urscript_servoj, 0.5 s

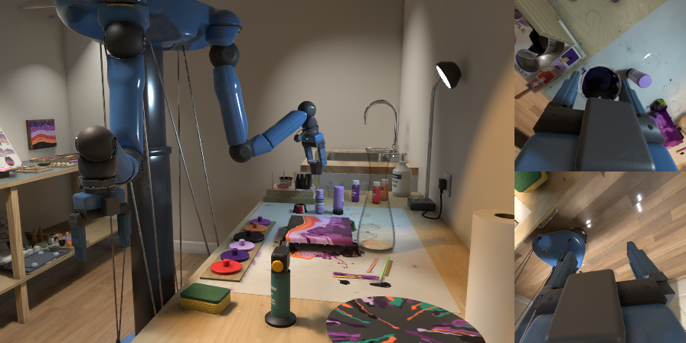R joints 45 9 104 0 -113 -45, 363 -499 132, 0 0 -100, 1 -100 0, 94. L joints 56 4 122 -4 -111 12, 291 554 199, 9 25 -97, 94 -34 0, 73. Torso joints 757. Base. Camera 1138 -967 426, -60 78 -15, 79 61 -1
servoj([0.7875, 0.1553, 1.8103, 0.0036, -1.9645, -0.7915]) # right
rq_move(0) # right
servoj([0.9793, 0.0672, 2.1219, -0.0656, -1.9308, 0.2106]) # left
rq_move(57) # left
set_torso([0.757])
set_base([0.000, 0.000, 0.0000])

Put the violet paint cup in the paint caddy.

servoj([1.3366, 0.0367, 2.1872, 0.0182, -1.9571, -0.0605]) # left
rq_move(59) # left
set_base([0.000, 0.000, 0.0002])
